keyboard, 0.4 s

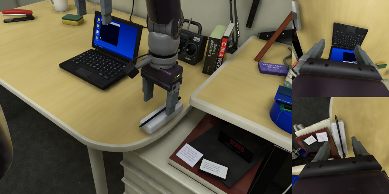R 45 409 492, 0 100 0, -72 0 69, 69. L -145 248 690, 0 100 0, -79 0 61, 94. Camera 482, 1 62 78, 100 -2 0

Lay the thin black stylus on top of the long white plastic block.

R> a21 r63 s27 z25
